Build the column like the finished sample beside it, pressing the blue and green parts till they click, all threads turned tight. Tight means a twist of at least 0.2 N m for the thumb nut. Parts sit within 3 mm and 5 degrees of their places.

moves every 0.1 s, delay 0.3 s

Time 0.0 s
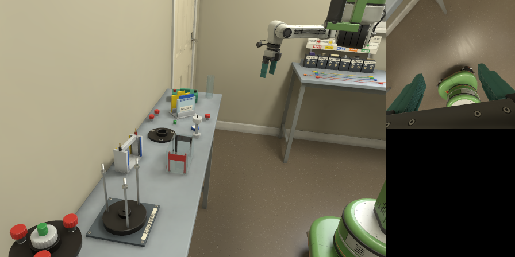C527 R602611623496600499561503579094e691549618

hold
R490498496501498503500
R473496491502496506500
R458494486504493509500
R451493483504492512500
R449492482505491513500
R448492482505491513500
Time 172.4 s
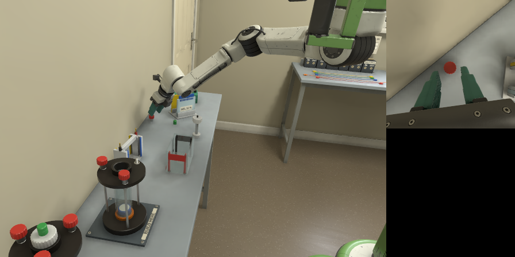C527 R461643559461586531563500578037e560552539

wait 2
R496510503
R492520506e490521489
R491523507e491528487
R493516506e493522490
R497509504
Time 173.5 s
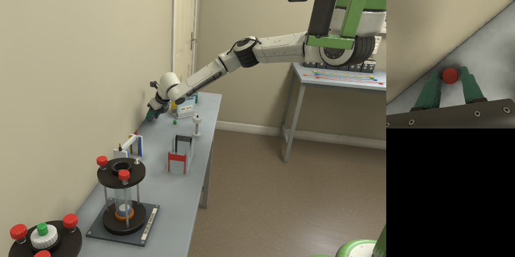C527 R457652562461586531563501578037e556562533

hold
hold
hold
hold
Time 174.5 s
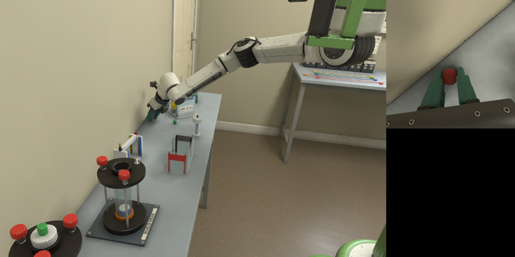C527 R457652562461586532564501577024e556562533

R503491497498502501500
R508477492495507502500
R512465488491514504500
R512462484486522505500
R510466478483528505500
R506473469482531504500e505489505
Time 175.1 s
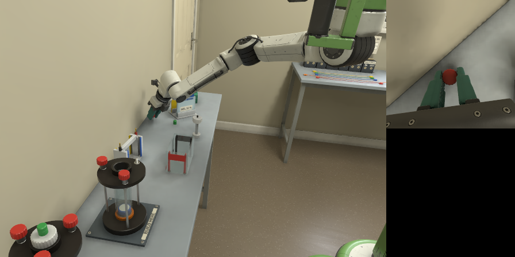C527 R459646560461587530569506572024e561557538

R503481461483532503500e498494500
R501486456483533502500e492500496
R500488454484533501500e490502494
R500488454484532501500e490504494
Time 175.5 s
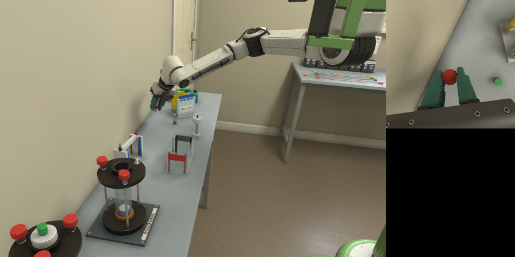C527 R463634552466591524588522542024e565553541

R500488454484532501500e493503495
R500487453484532501500
R500488453484532501500
R499488453484532501500
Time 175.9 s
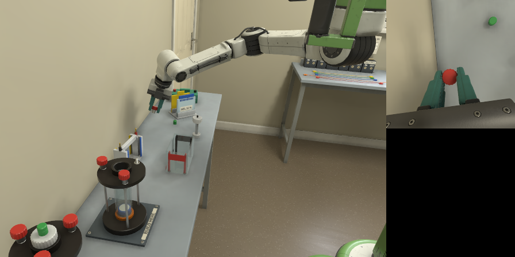C527 R464628531475596515595527485024e561554539

R499487454484532501500e494508494
R498487453484532501500e493509493
R498487454484533501500e493509493
R499487453485533500500
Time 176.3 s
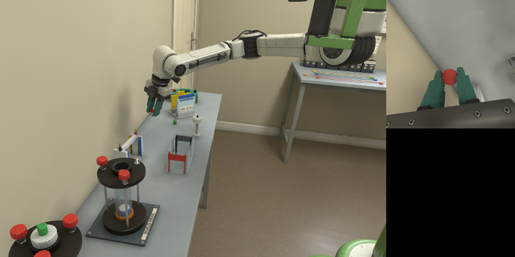C527 R465623511479598504577519439024e558557536

R499487453485533498500
R499487454486533496500
R499487453487533494500e484507485
R499487454488533492500e481503483
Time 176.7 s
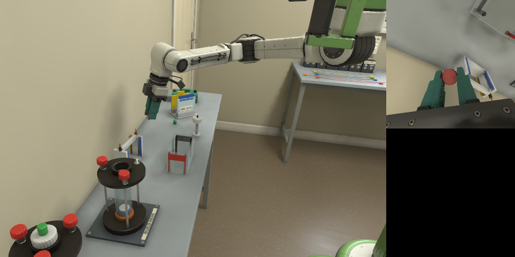C527 R465617491478597492539502408024e555562533

R500487454488532490500e479502481
R501487454488532489500e479503480
R500487454489532488500e479501479
R500487454489532488500
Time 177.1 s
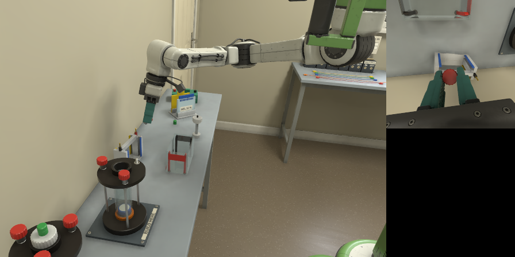C527 R466612472483597484492483402024e547564525

R500486454489532488500
R500486454489532488500
R499486453489532488500e486504479
R499487453488532488500e487503480
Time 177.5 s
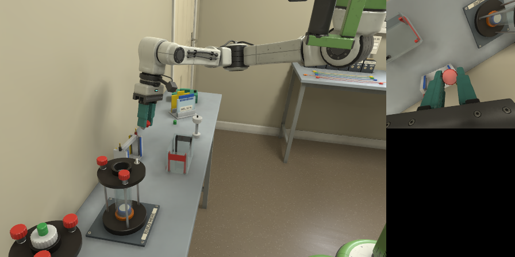C527 R467606452491596475445475420024e540565516

R499486454488532488500
R498486454488532488500
R498488456489531488500
R499491460490528489500
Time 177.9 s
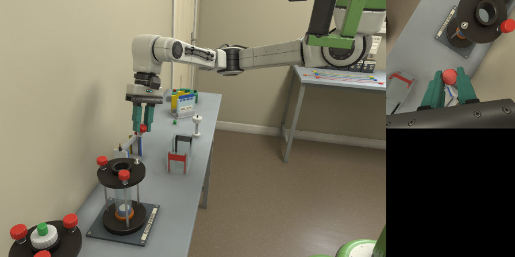C527 R467601433495593464412479458024e534567506

R499499469492524491500e496508487
R500511481493519492500
R499514491495512494500
R500509497498505497500
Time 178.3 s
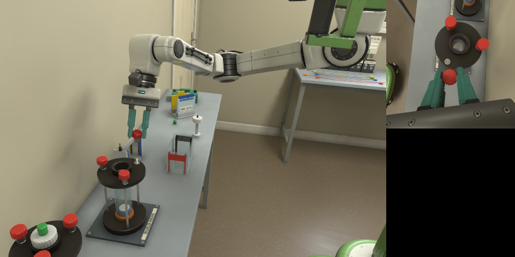C527 R467597415493588454400492501024e531570498

hold
hold
R500499501
hold
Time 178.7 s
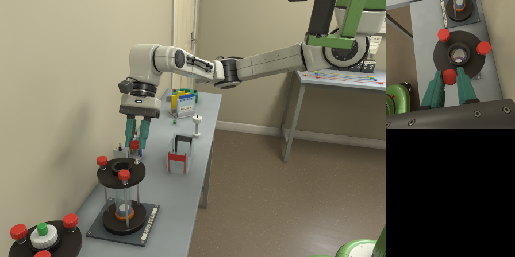C527 R467601411492587450401500516024e532574497

hold
hold
R500499501
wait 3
R501501500
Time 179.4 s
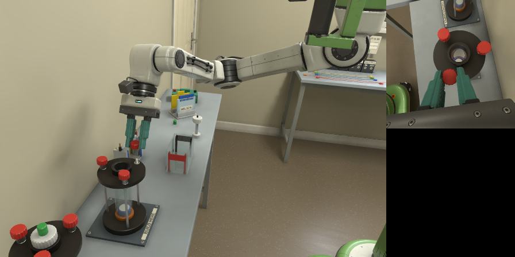C527 R467601411492587451401500516024e532573497

R501502499
R501504499
R500504499
R500504499
R501504499
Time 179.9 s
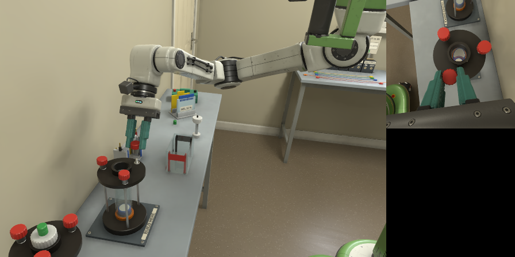C527 R467602411492587451401500516024e532574497

R501504499
R501504500
R500504500
R500504500
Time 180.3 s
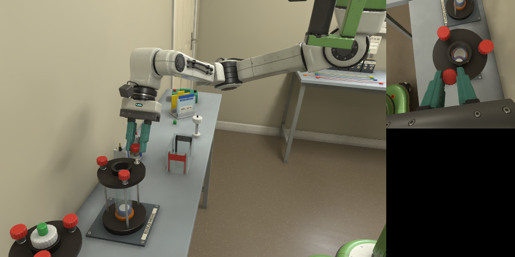C527 R467604411492587451401500516024e533575497

R500504500
R501505500
R501505500
R500506501500501500500
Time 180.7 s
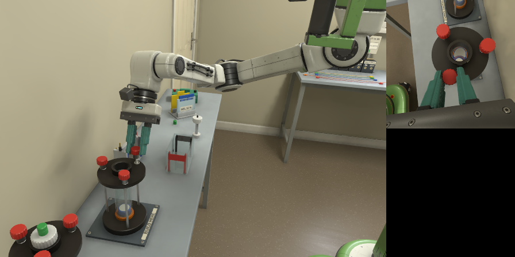C527 R467605411492587451401500515024e533576497

R499505501
R500504501
R500504501
hold
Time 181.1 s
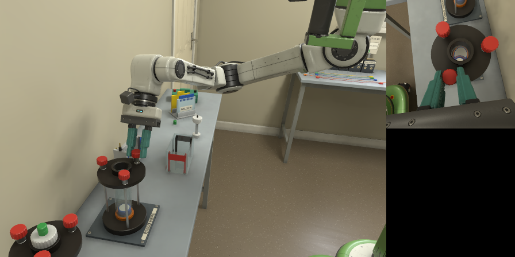C527 R468607411492586450401500516025e534577496

R500500501
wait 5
R500500501501500500510
R500500501501500500509
hold
hold
R500499500
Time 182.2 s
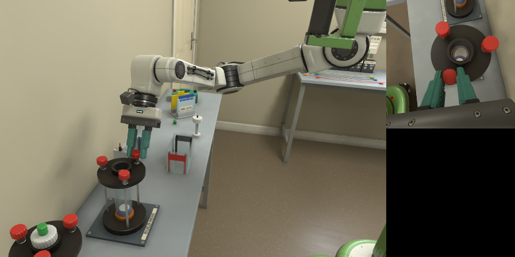C527 R468608411492586450401500516024e534578496

hold
hold
hold
R500499500502496501500
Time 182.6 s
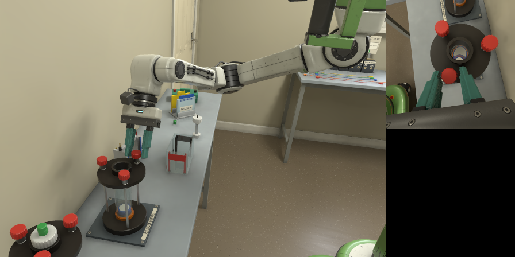C527 R467608411492587451401500516033e534578496

R500499501507490504500
R500498500513484506500
R500498500518479506500
R500498500522470506500
R501499500523458507500e479463478
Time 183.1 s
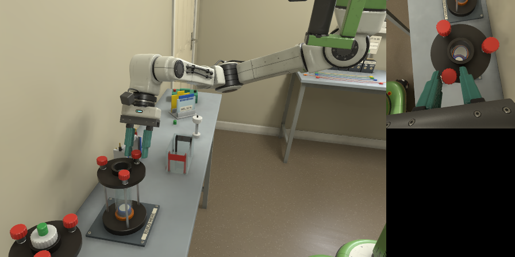C527 R467607411493589456400495506033e531574495

R501499500522449506500
R501500501521446503500
R501500500517445501500e488475476
R501499500509445501500
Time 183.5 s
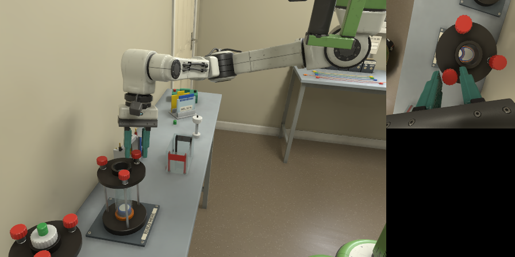C527 R468607411498598482411490455033e523560485

R500499501503445500500
R500500500500445499500e499494500
R500500499500445499500
R500499500500445500500e499493501
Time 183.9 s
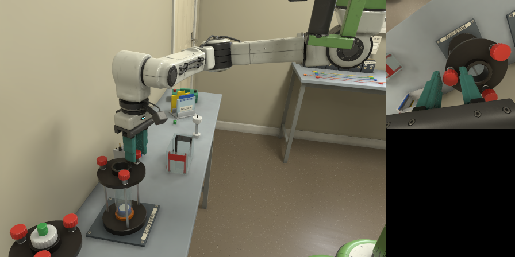C527 R468607412500600501471501404033e520553479

R501500500500445500500
R501499500500445500500e499495501
R500500500500445499500
R500499500500445499500e499493500
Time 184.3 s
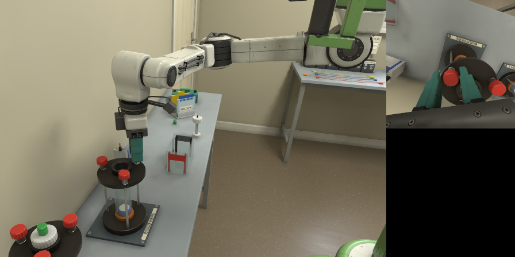C527 R468607411500600501548501412033e520550479

R500500500500445500500
R500499500500445500500
R500500500500445500500e499494500
R501499500500445500500
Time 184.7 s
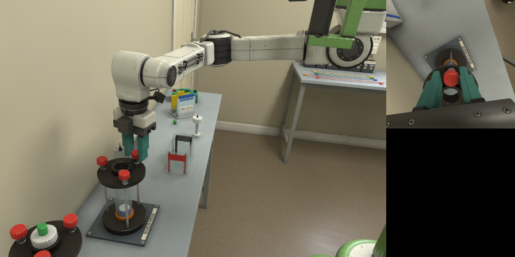C527 R468607411500600501596500473033e520548480

R501499500500445500500
R500500500500445499500e500496500
R500500500501445500500
R500499500501445500500
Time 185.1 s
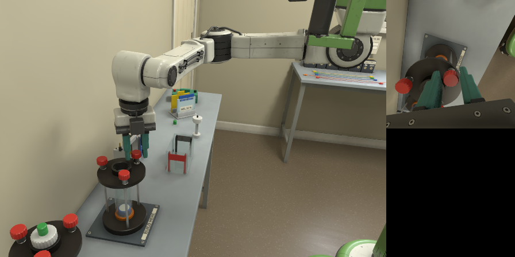C527 R468607411500600500586500550033e520547480

R500499500500445500500e499497499
R500500500500445499500
R500500500500445500500
R501500500500445500500e499496500
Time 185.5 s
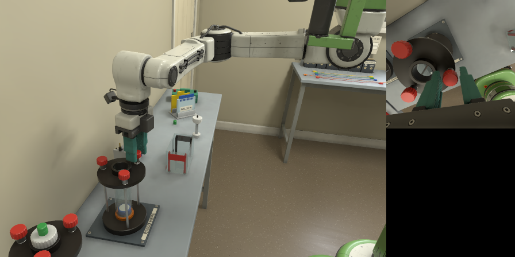C527 R468607411500600501524499597033e519545480

R500499500500451500488
R500499500500462500500
hold
R501500500500507500500
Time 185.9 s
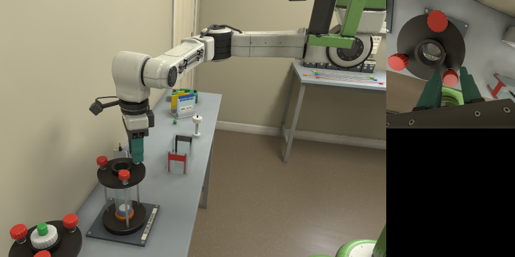C527 R468607411500600501456499590033e519544480

R500499500500530500500e501499501
R500500500500547500500
R500500500500556500500e501501501
R500500500500559501500
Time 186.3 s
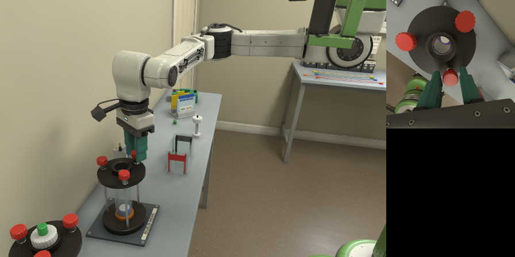C527 R468607411500600501438499578026e519544480

R500500500500559501496
R500500500500559500500e501504500
R500500501500560500500
R500500501500560501500e501501502
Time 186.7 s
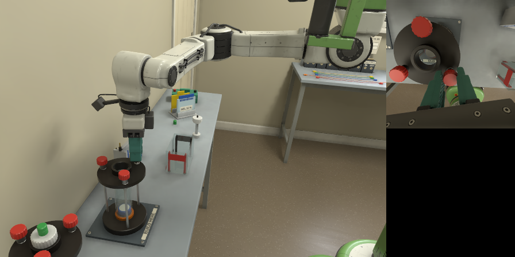C527 R468607411500600501502499600025e519545480

R500500501500559501500
R500500501500559501500
R500500501500560501500e500503500
R500500501500560501500
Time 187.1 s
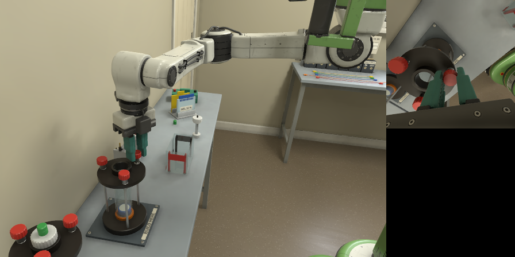C527 R468607411500600501583499555025e520547479

R500500501500559501500
R500500501500559501500e501505501
R500500501500560501500
R500500501500560501500e500503500
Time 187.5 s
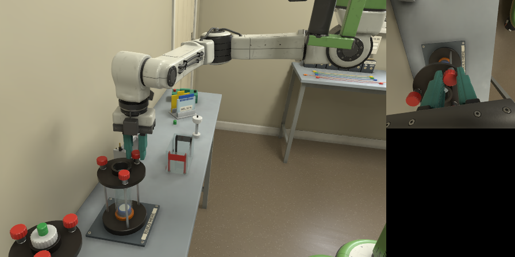C527 R468607411500600501596500473025e520549479

R500500501500559501500
R500500501500559501500
R500500501500559500500e500506498
R500500501500559500500
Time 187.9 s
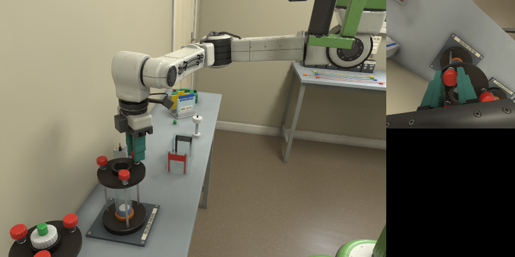C527 R468607411500600500542500409025e520551479

R500500501500560501500e500505499
R500500501500560501500
R500500500500559501500
R500500500500559500500e501507498
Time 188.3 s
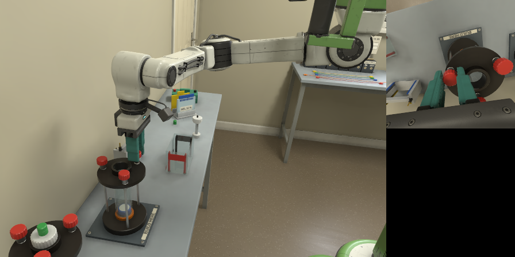C527 R468607411500600500459500409025e520554479

R500500500500553500510
R500500500500542501507
R500500501500527501500
R500500500500512500500
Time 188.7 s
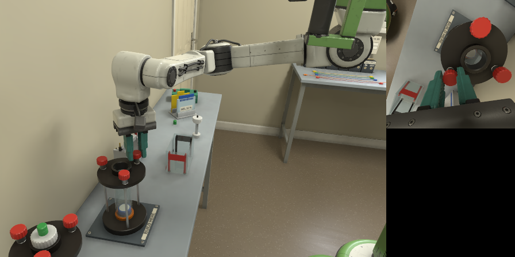C527 R468607411501600500404501471025e521557478

R500499500
hold
hold
hold
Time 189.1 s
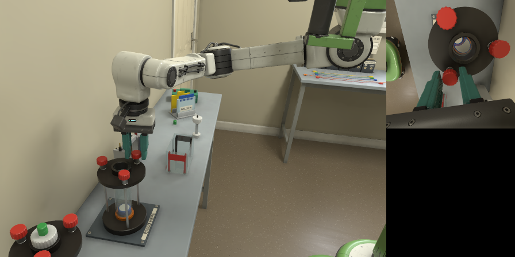C527 R468607411500600501400500503032e521559478

hold
hold
hold
R501500499
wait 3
R500499500500489500500e499495501
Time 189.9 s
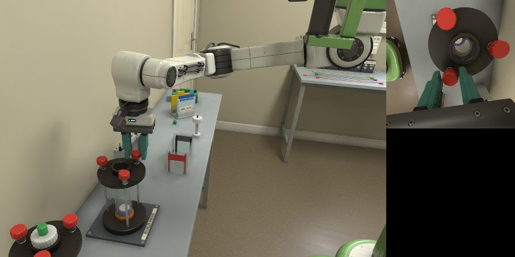C527 R468607411500600501400500503032e521559478

R501499500500475500500
R501499500500460500500
R501500500500450500500e499492503
R500500500500445500500
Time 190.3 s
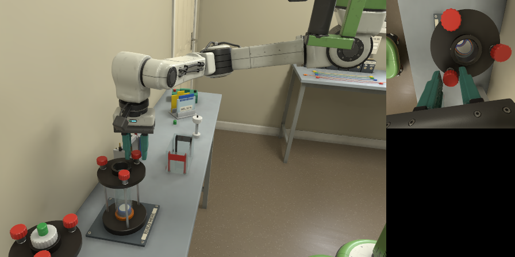C527 R468607411500600501401500486032e521557478

R500499500500443500500
R500500500500443500500e498491501
R500500500500443500500
R500499500501443500500
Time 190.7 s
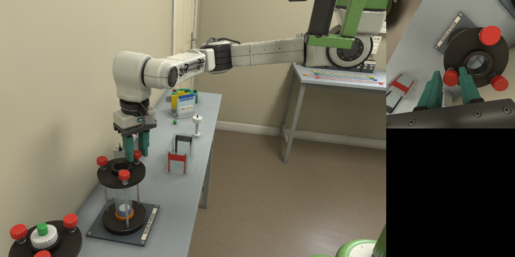C527 R468607411500600500438500421032e521555479

R500499499501442500500e499493500
R500499499500443499500
R501500500500443499500
R501500500500443500500e499494501
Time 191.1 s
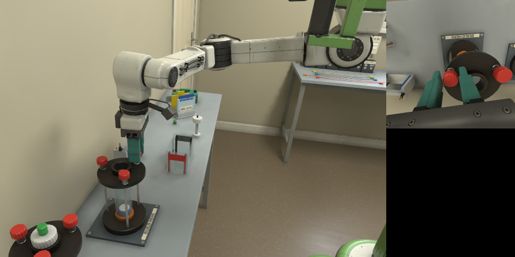C527 R468607411499600500517501401032e520551479

R500499500501443500500
R500499501501443500500
R501500500500443500500e500495502
R500500500500443500500
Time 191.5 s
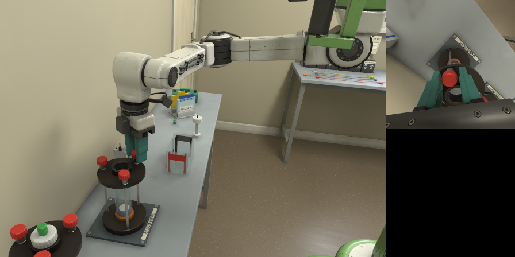C527 R468607411500600500584500445032e520549479

R500499500500443500500
R500500500500442500500e499495500
R500499500500443500500
R500499500501443500500
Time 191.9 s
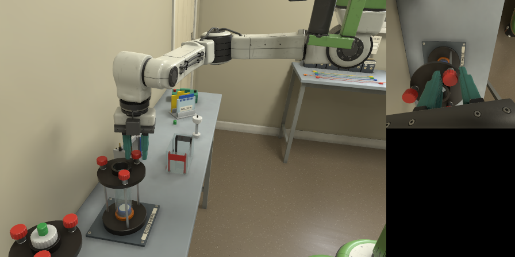C527 R468607411500600500597500525032e520548480

R501500500501443500500e499496499
R501500500500443500500
R500499500500443500500e500496501
R500500500500443500500
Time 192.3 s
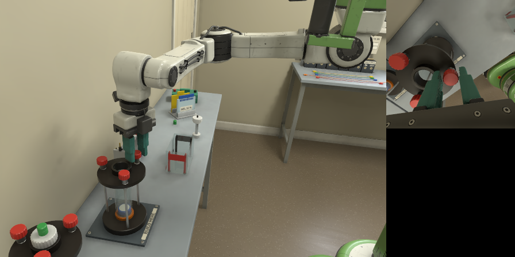C527 R468607411500600501547500588032e520546480

R500499500501445500490e500496500
R500500500501454500500
R500499500500468500500
R500500500500493499500
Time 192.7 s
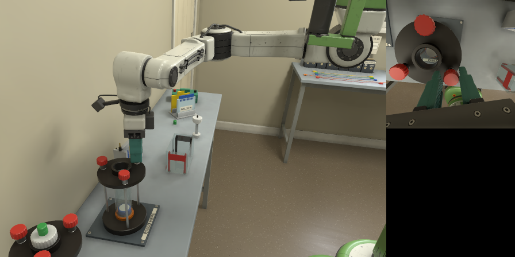C527 R468607411500600500468500595032e520545480

R501500499500517500500e501499501
R501500499499538500500
R501500500499551500496e500500501
R501500500499557500500
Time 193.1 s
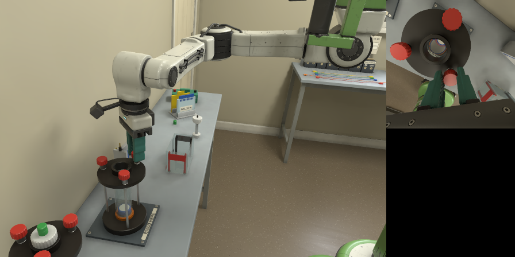C527 R468607411500600501449499586025e519544480

R501500499500558500500
R501500499500557500500e501504500
R501500499499557500500
R501500500499557500500e500504500
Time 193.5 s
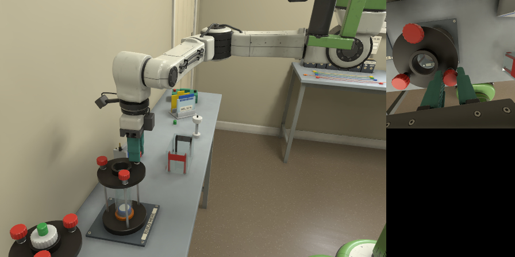C527 R468607411500600501529499596025e519545480

R501500500499557501500
R501500500500557501500e500502500
R501499500500557500500
R501499500499558500500
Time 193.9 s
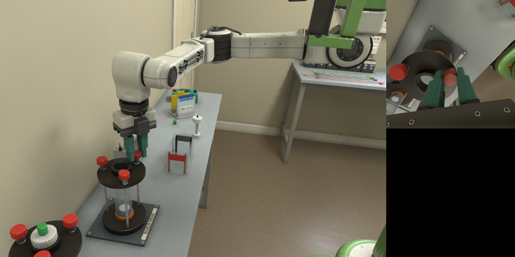C527 R468607411500600501585500553025e520546480

R501499500499558500500e500504500
R501499500500557500500
R501499500500557500500
R501499500500557501500e500505499
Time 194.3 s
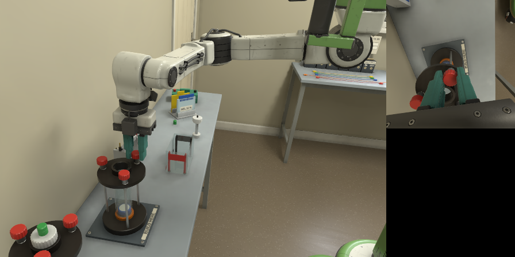C527 R468607411500600500593500463025e520549480

R501499500500557501500
R501499500500557500500e501504500
R501499500499557500500
R501499500499557500500e501504501
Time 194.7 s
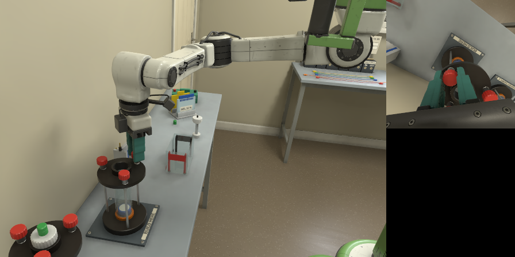C527 R468607411500600501545501411025e520550479

R501499499500557500500
R501499499500557500500
R501499499499557501500e501507500
R501499500499558501500
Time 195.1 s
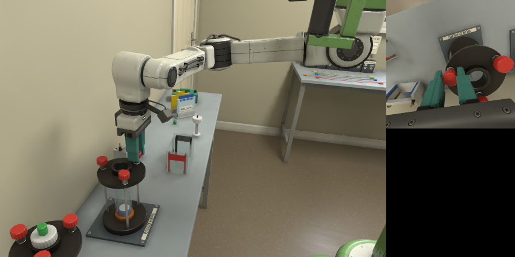C527 R468607411500600501465501406025e520552479

R501499500499556501510
R501499499499546500507e501507499
R501499499500533500500
R501499499500518500500
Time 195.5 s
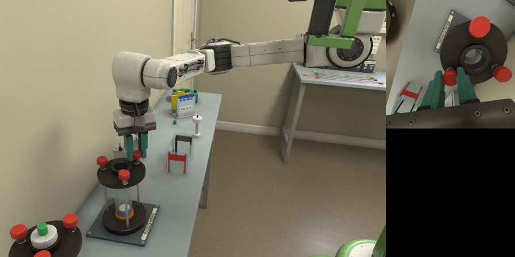C527 R468608411500600501404500472025e521557478

hold
R500499501
hold
hold
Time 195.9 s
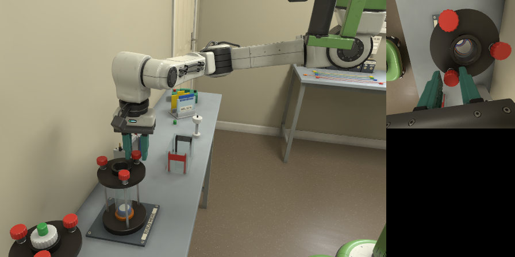C527 R468607411500600501400500503032e521558478

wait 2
R500500500500489501500
R500500500500475501500
R500500500500460500500e499493502
R500500500500450499500
